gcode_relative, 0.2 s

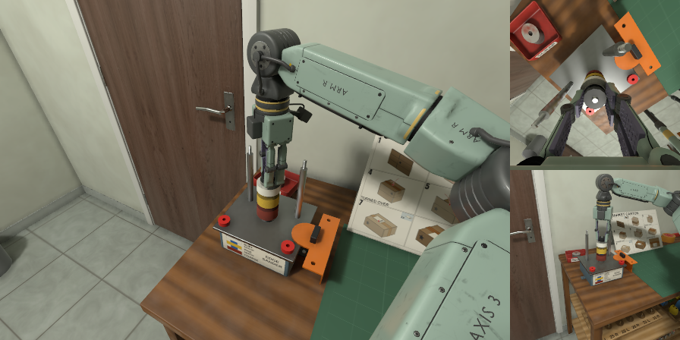R 660 165 224, 0 0 -100, -73 -68 0, 35. Base. Head 22 35. Camera 238 32 545, 76 30 -58, 37 -93 0

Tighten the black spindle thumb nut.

G91 G1 X-0.5 Y-0.2 Z-0.1 A0.0 B0.0 C-16.0 S23.8
